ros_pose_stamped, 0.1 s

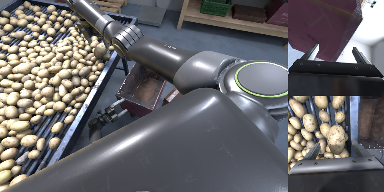R 716 -67 864, 6 -6 -100, -74 -67 -1, 97. L 427 -50 587, 23 -96 -15, 28 -8 96, 102. Camera 111 -30 1303, 40 -22 -89, -48 -88 0
right_pose: {position: {x: 0.7162, y: -0.0669, z: 0.8642}, orientation: {x: 0.914, y: -0.404, z: 0.038, w: 0.014}}
right_gripper: {position: 0.0970}
left_pose: {position: {x: 0.4272, y: -0.0500, z: 0.5871}, orientation: {x: 0.736, y: 0.185, z: -0.007, w: 0.652}}
left_gripper: {position: 0.1020}

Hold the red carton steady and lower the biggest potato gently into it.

right_pose: {position: {x: 0.7166, y: -0.0670, z: 0.8396}, orientation: {x: 0.914, y: -0.404, z: 0.039, w: 0.014}}
left_pose: {position: {x: 0.4416, y: -0.0637, z: 0.5810}, orientation: {x: 0.757, y: 0.186, z: -0.038, w: 0.625}}
